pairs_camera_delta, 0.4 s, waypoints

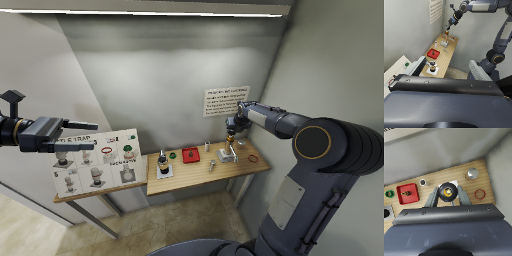R 230 14 730, -2 40 92, 100 -2 3, 45. L -307 23 389, 82 10 57, 48 44 -76, 110. Base. Camera 684, 0 -79 -62

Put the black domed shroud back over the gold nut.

R: position x=+0 y=+14 z=+11 grip=-10 | L: position x=+0 y=+0 z=+0 rotation rx=+0.1 ry=+0.0 rz=+0.0 | base forward=+0 left=+0 turn_left=+0.0
